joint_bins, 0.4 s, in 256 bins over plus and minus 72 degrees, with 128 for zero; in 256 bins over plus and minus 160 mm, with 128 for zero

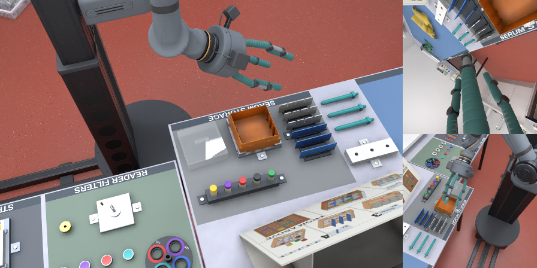R joints 21 83 45 127 -92 -65 118, 375 -339 189, 80 1 -60, -60 0 -80, 70. Torso joints 775. Camera 88 -939 924, 8 54 -84, 97 -24 -6

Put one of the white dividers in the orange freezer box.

127 128 137 125 132 130 120 53 128
